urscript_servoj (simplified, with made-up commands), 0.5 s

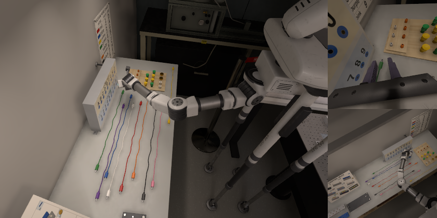R joints -24 81 96 67 75 41 31, 923 -256 892, 30 -63 -71, -90 -43 0, 30. Torso joints 689. Base. Camera 645 717 1760, 0 -67 -74, -99 -9 9
servoj([-0.4124, 1.4128, 1.6678, 1.1751, 1.3012, 0.7130, 0.5450])
rq_move(185)
set_torso([0.689])
set_base([0.000, 0.000, 0.0000])

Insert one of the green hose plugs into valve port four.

servoj([-0.2924, 1.3154, 1.5747, 0.9072, 1.2016, 0.8167, 0.8712])
set_base([0.000, 0.000, 0.0001])
